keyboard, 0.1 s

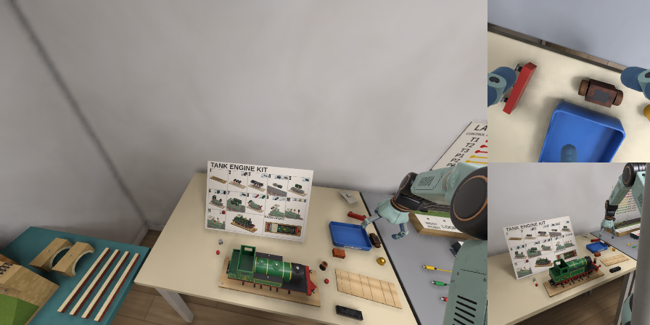R 543 642 405, 6 99 13, -39 15 -91, 105, tips 0 -61 146, 52 30 147, -52 30 147. Base. Camera 716, 0 62 78, 100 0 0

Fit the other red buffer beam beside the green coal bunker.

> x1 B 20 6 0.0
